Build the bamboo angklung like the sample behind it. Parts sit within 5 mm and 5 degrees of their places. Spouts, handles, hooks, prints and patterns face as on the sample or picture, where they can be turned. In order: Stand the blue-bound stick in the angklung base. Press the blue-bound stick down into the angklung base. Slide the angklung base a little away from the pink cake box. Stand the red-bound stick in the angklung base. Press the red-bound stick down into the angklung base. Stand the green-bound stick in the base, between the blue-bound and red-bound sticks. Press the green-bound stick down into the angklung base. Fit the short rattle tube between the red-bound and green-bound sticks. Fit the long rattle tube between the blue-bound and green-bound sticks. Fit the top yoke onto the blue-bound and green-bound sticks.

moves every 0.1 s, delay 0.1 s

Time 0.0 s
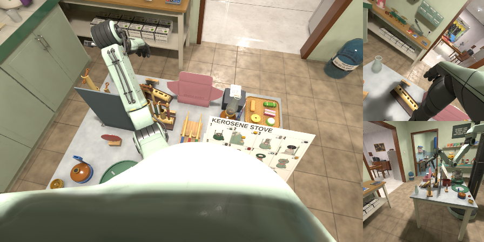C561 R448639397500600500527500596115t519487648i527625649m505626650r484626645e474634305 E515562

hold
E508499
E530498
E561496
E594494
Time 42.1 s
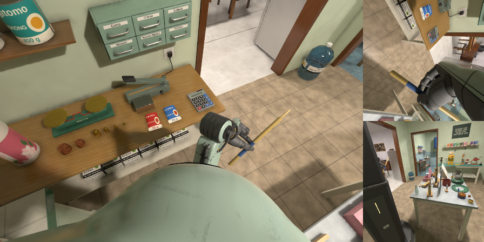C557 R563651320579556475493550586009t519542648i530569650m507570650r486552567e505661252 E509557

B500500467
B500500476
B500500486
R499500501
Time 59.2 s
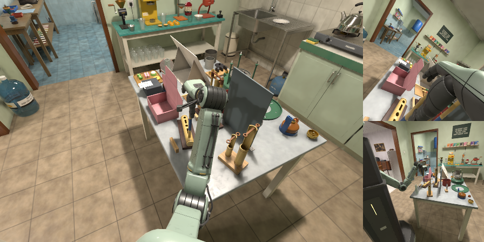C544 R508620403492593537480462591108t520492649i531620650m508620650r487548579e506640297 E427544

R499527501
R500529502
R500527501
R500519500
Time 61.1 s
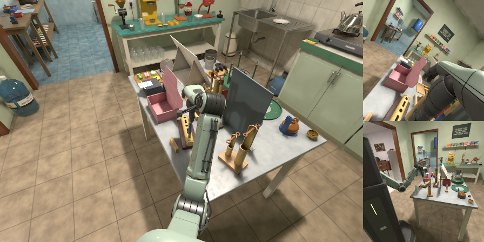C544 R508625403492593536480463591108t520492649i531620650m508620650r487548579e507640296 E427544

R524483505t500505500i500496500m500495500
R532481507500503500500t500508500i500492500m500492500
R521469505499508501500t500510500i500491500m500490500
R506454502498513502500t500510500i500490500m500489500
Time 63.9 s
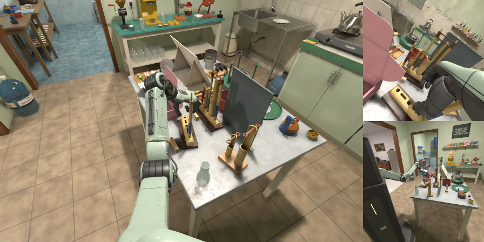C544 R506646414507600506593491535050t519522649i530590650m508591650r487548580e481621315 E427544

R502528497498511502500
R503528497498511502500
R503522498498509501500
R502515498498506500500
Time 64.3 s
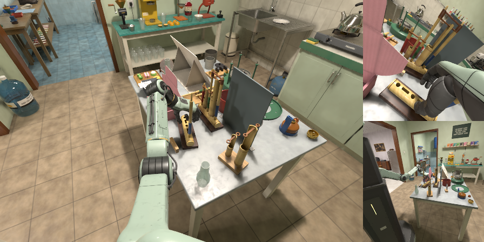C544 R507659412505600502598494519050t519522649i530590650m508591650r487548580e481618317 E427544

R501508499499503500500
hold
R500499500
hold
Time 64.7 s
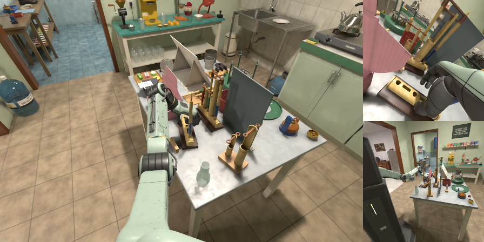C544 R507662412505600501599495515050t519522649i530590650m508591650r487548580e481617318 E427544

hold
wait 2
R500505500
R500510499
R499513499
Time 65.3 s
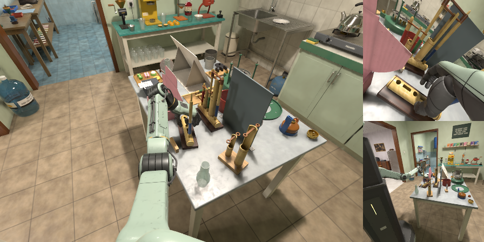C544 R507664412505600500599495515050t519522649i530590650m508591650r487548580e481618317 E427544

R499514500
R500514500
R500513500
R500511499
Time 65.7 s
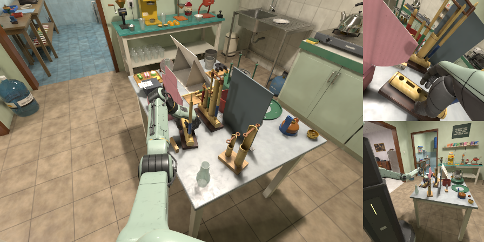C544 R507670412505600500599495515050t519522649i530590650m508591650r487548580e481618317 E427544

R500509499501500501500
R500506500
R500502500500500500500
hold
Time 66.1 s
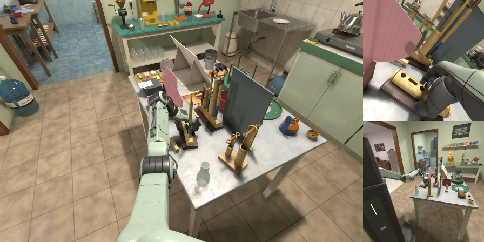C544 R507673412505600501599495515050t519522649i530590650m508591650r487548580e481619317 E427544

Rt500502500i500499500m500498500
Rt500505500i500496500m500495500
Rm500495500
Rt500504500i500496500m500495500
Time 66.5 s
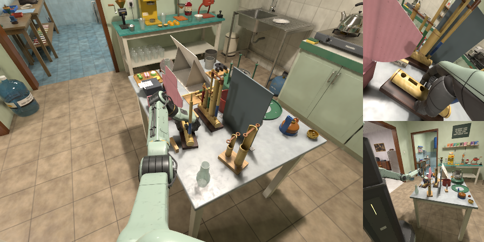C544 R507673412505600501599495515042t520525649i530587650m508587650r487548580e481619317 E427544

Rt500504500i500496500m500495500
Ri500496500m500495500
Rt500504500i501500500m500501500
Rt501509498i500497499m500495498r500500499
Rt501519495i499492498m500490496r500500496
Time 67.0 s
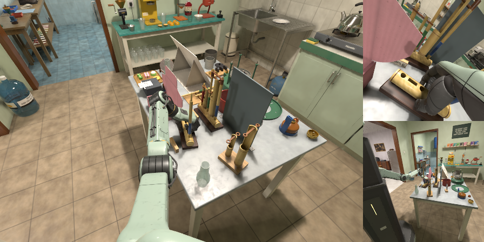C544 R507673412505600501599495515037t520529649i531585650m508585650r487548580e481619317 E427544

Rt502526492i498487497m499485495
Rr500500496
Rt502526492i499487497m499485495r500500497
Rr500500497
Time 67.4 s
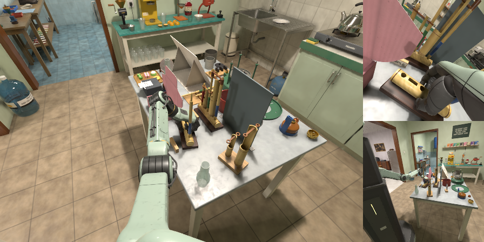C544 R507673412505600501599495516034t519530648i530583649m508583650r487548574e481619317 E427544

R501499498500498500500r500501497
R502500496500497500500
R502499494500496500500r500501497
R503499493500496500500
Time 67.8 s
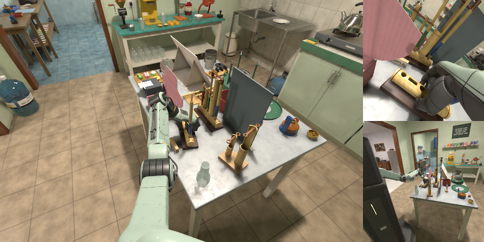C544 R508673411505600501598495520034t521530648i531584649m508583650r487549571e482623314 E427544

R503499493500496500500r500501497
R503499493500496500500
R503499494500495500500
R503500494500495500500t500526492r500501499
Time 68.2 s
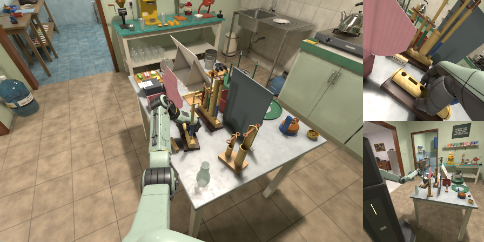C544 R509673408505600502596495526034t522530648i531584649m508582649r487550568e483628310 E427544

R503500494500496500500
R503500493500496500500
R503499493500495500500
R503499493500495500500t498526492m500487496
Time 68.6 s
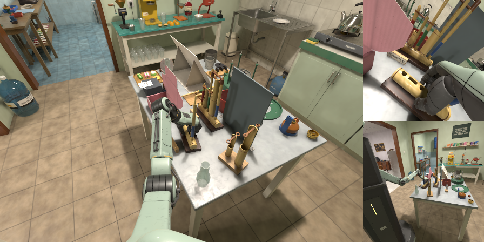C544 R510673406505600502594495532034t522530648i531584649m508582649r487551567e484633306 E427544

R503500493500495500500
R503500494500495500500
R503500494499496500500
R503500494499496500500
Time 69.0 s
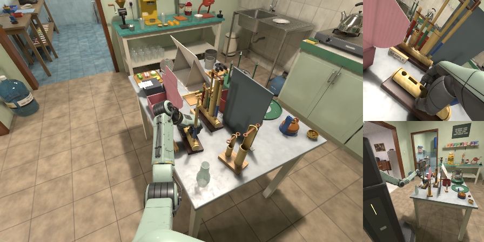C544 R511673403505600502592495539034t522530648i531584649m508582650r487551567e485636303 E427544

R503500493500495500500t496526492
R502500494500496500500
R501500496500498500500
R501500498500499500500t497520495i499490498m500490497
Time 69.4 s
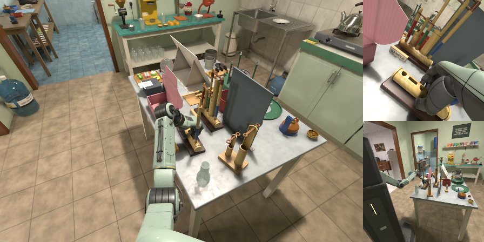C544 R511673401505600502590495543034t522530648i531584649m508582650r487551567e486639300 E427544

Rt499507499i500497500m500497499
Rt501500500i500501500m499500500
R500500500t501500500m500501500
Rt501500500i500501500
Rt500500499i500501500m500501500
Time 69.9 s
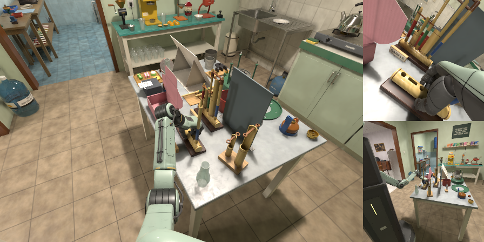C544 R511673401505600502590495543038t522528649i531585650m509584650r487551567e486639300 E427544

Rt500498500i500503500m500503500
Rt499493500i500507500m500507500r500499503
Rt498493500i500506500r500497507
Rt498496500i500502500r500497508
Rr500499507
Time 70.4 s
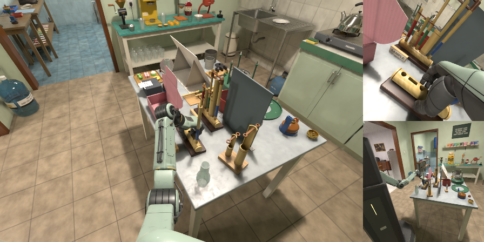C544 R511673401505600502590495543051t521521649i531592650m509591650r487549573e486639300 E427544

Rr500500505
hold
Rr500500502
hold
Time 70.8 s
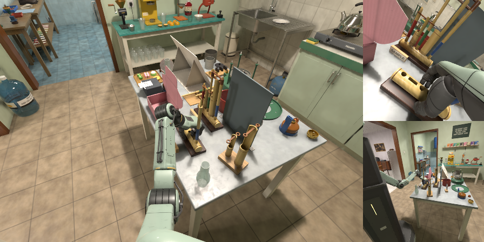C544 R511673401505600502590495543051t520521649i531591650m509591650r487548579e486639300 E427544

R500498500
R500492500
R499485500t500502500i500499500m500497500
R497476500500499500500t500505500i500495500m500494499
R491470499500497500500t500508500i500492500m500491500
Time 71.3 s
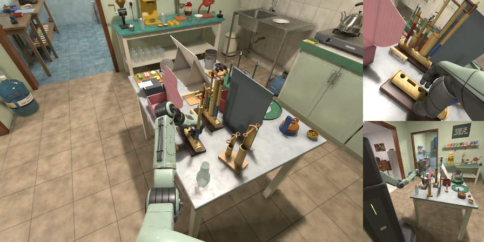C544 R511668401505600503590495544049t520522649i531590650m508590650r487548579e485638301 E427544

R476471498499493500500t499510500i500490500m500490500
R461474498499489500500t499510500i500490500m500495500
R454477499500486500500t500503500i500495500m500495500
R452478498500486500500t500503500i500496500m500496500
